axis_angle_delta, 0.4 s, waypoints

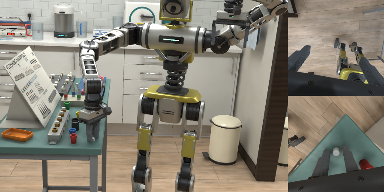R 578 -192 16, 0 0 -100, 96 -27 0, 29. L 338 272 389, 0 0 -100, 0 -100 0, 110. Base. Camera 1832 334 626, -92 -24 -30, -27 96 5

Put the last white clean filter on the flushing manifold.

right position: 0.0 0.0 0.0; rotation: 0.00 0.10 -1.00 0.5; gripper: 0.0
base: 0.0 0.0 0.0
